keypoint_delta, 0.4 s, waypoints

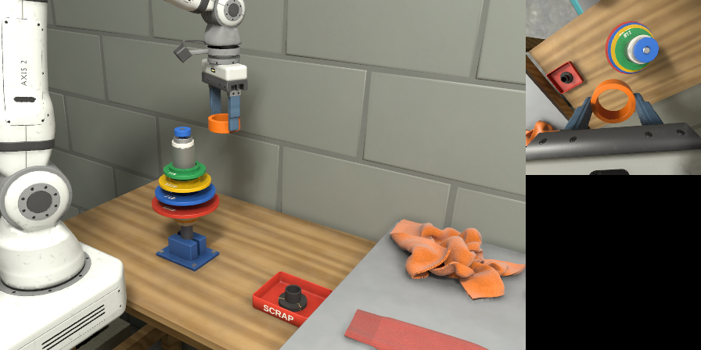R -74 309 1038, 1 100 0, -54 0 84, 65. Camera 643, 1 38 92, 100 -2 0

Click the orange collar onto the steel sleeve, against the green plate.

R420488507504501520490499483
